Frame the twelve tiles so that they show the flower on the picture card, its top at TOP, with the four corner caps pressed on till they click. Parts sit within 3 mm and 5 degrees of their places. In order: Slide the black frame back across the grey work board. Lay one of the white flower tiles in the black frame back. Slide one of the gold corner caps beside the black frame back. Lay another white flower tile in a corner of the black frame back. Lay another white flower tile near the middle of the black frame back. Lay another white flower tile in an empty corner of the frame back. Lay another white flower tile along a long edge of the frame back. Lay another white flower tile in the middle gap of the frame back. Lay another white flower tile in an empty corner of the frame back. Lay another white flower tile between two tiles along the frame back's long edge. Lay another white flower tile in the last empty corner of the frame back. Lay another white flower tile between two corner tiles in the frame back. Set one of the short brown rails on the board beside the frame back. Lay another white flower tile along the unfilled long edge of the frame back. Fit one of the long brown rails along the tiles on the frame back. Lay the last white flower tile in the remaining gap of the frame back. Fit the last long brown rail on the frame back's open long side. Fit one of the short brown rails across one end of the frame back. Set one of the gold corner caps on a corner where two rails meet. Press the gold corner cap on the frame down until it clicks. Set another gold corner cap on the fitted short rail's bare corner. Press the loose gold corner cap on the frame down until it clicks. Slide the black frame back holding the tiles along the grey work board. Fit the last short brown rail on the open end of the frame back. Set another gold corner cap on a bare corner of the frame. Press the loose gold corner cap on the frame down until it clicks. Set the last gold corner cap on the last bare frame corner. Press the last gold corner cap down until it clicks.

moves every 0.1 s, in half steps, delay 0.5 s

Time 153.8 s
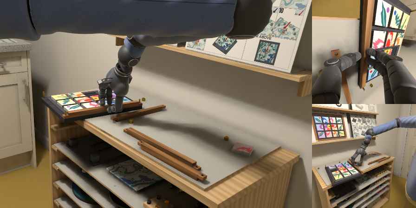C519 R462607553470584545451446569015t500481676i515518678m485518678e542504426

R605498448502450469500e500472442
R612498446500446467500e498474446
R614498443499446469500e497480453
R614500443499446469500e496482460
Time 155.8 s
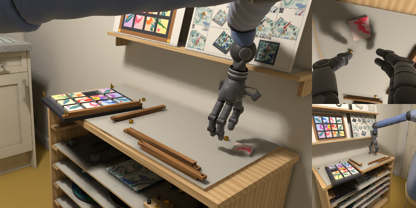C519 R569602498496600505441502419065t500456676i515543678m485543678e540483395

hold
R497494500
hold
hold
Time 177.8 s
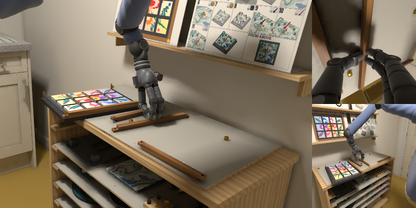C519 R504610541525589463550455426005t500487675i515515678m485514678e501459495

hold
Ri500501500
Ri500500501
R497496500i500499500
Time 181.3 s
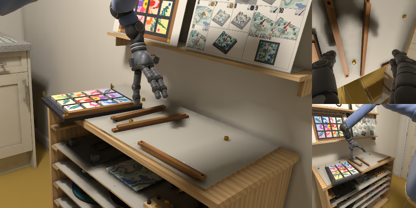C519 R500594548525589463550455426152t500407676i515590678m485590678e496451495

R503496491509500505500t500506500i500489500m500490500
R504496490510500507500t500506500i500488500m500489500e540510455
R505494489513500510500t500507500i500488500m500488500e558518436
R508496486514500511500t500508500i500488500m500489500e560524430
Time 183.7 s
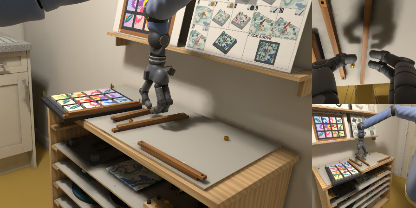C519 R505605539500600499556500417027t500472659i515522660m485522660e533473445

Rm500501500
hold
Ri500501500m500501500
hold
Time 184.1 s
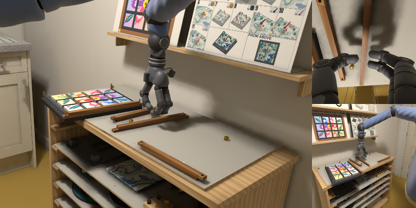C519 R505606539500600500556500417022t500476657i515520659m485520660e533473446

hold
R494510497
R494524495501502499500
R496526496
R497522497
R497514500
R497510500
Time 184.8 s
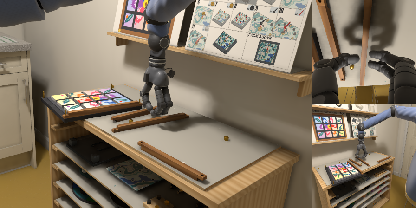C519 R505606539500600500556500417022t500477659i515522660m485521660e533474446

hold
hold
Rt500504500i500496500m500496500
Rt500505500i500495500m500495500
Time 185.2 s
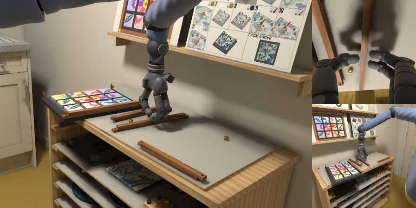C519 R505612539500600500556500417022t500477659i515522660m485521660e534477447

Rt500505500i500495500m500495500
Rt500504500i500495500m500495500
Rt500503500i500495500m500495500
Rt500499500i500499500m500499500
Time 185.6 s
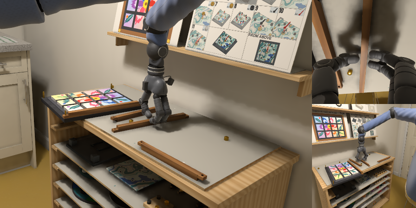C519 R505613539500600500556500417022t500477659i515522660m485521660e534478447

Rt500501498i500498498m500498498
hold
Rt500504498i500497499m500497499
hold
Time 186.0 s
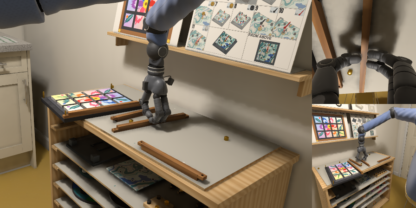C519 R505613539500600500556500417012t500482659i515517660m485516660e534478447

R496496499
Rm500497499
R497496500
hold
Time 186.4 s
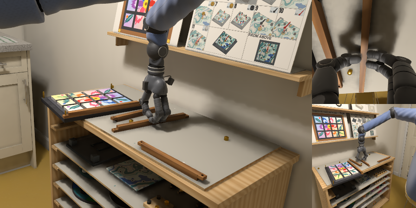C519 R505613539500600500556500417011t500482658i515516659m485516659e534478447

R499496499
Rt500505497i500496498m500496498
hold
R497492500
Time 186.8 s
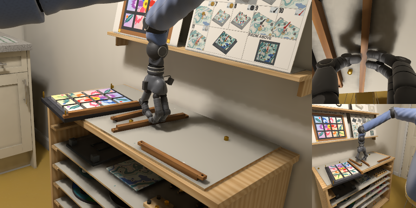C519 R505613539500600500556500417011t500482659i515515660m485515660e534477447

R494468503t500506497i500495498m500494498
R487442507e493470499
R469436521t500508496i500494497m500494497e485466519
R447446541e479472543
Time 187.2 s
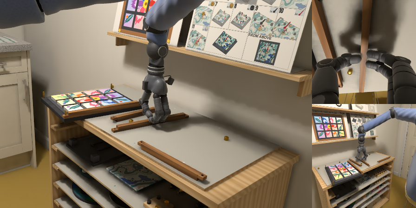C519 R505613539500600500556500417011t500482659i515515660m485515660e534477447

R427468560t500509495i500493497m500493496e471486572
R414484570e464494587
R409494573499498501500e460504594
R407496575t500510494i500492496m500492496e456508596
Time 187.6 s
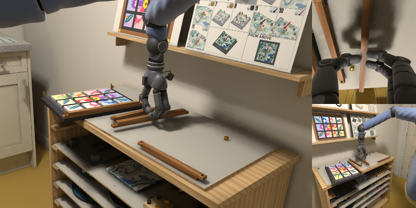C519 R503605540500600500556500417011t500482659i515515660m485515661e532472447

R407498572e453510593
R406496573e450508588
R407496575e444508588
R404498575501498499500
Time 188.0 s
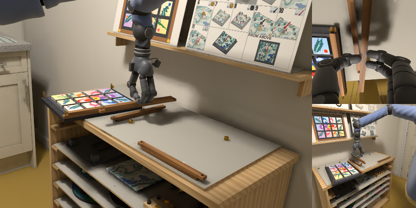C519 R487599554500600500556500417010t500482659i515515660m485515660e524469466

R406498573
R407496575
R407496575
R406498573501498501500e426512576
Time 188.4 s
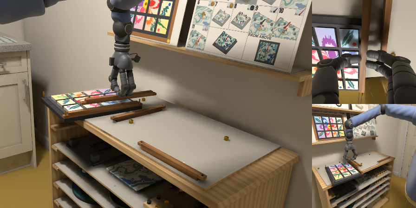C519 R467599570500600499556500417010t500482659i515515660m485515660e512469486

R409498573
R414496567
R436500550
R458502532
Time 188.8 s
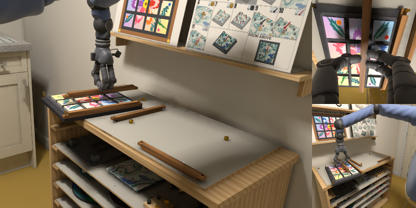C519 R446599587500600499557499418010t500482659i515515660m485515660e497472505

R476500516
R487498507
hold
R496498502
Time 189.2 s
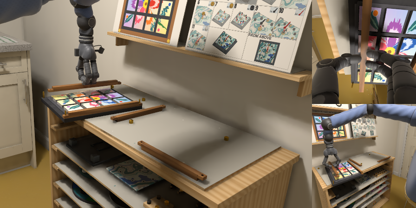C519 R427600603500600499558499418010t500482659i515515660m485515660e481474519

hold
hold
hold
hold
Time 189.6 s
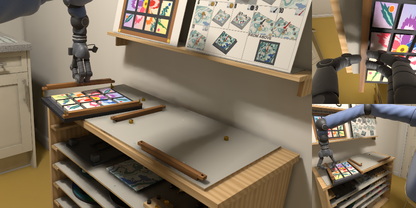C519 R423600606500600500558500418010t500482659i515515660m485515660e478475521

hold
R503498503499500501500
R509500505496500504500
R507500504
R501500501
R497502500
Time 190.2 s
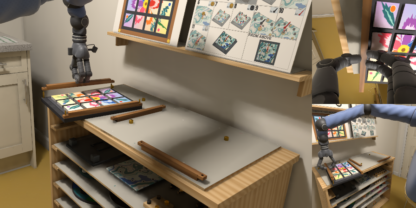C519 R423600606500600500558500418010t500482659i515515660m485515660e478475521

R496502502
R496502499
hold
R498500496
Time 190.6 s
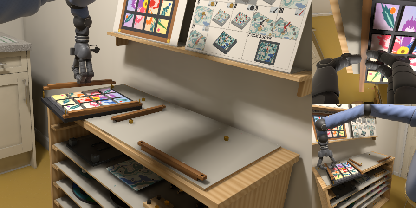C519 R424601607498600498558500418010t500482659i515515660m485515661e479476521

R500500497
R500500500
R500502503
R497504503
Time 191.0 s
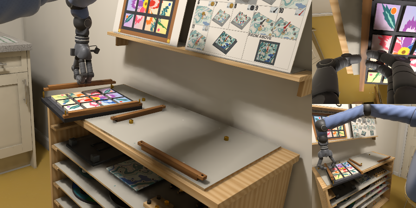C519 R424602607498600498558500418010t500482659i515515660m485515661e479477521

R494502500
hold
R497498497
hold
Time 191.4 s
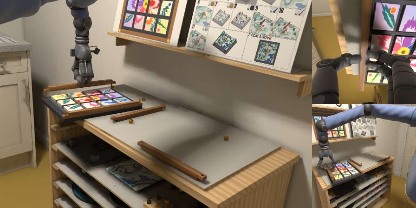C519 R425602607498600498558500418010t500482659i515515660m485515661e479477521

hold
hold
R496488499499500501500
R496478499497500503500
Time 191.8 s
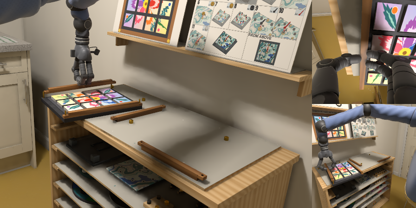C519 R424603607498600498558500418010t500482659i515515660m485515661e479477521

R494478495496500504500
R491488492496500504500
R491494495497500503500
R493498496t500509496i500489495m500496499
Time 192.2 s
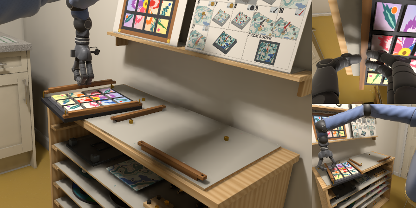C519 R424602607497600498558500418010t500482659i515515660m485515661e479477521

hold
hold
Rt500504499i500495498m500497499
Ri500497499
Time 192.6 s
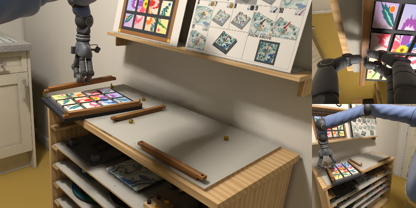C519 R424599607495600496558500418005t500485657i515517662m485508657e479476521

Ri500497499m500496499
Rt500503499i500497500
Rt500504499i500496499
R496500504t500503499i500497499m500497499
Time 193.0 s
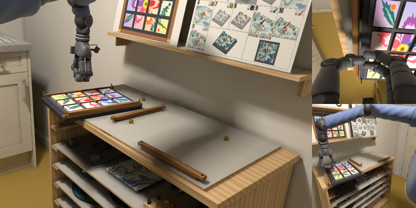C519 R423600606495600495558499418000t500492655i515506657m485506657e479476521

R491506519503500497500t500497501i500503501m500503501
R485512530504500496500t500488503i500512502m500512502
R481514537505498494500t500484504i500516502m500516502
R483514539505498494500t500487502
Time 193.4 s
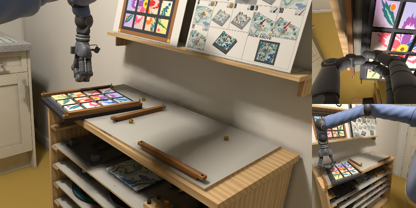C519 R423600606494600495558499418000t500493655i515505658m485505657e479476521

R485512530504500496500m500508501
R491508521504500496500
R495504511
R496500504
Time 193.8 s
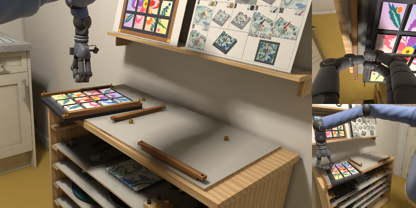C519 R421602612497600498558500419007t500484658i515514659m485514659e474478525

hold
hold
hold
hold
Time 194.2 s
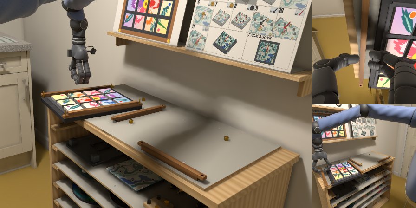C519 R419605618500600500558500419022t500477658i515521660m485521660e469480528

hold
R496516499
R493532499
R494534500
R496526499
R497516497
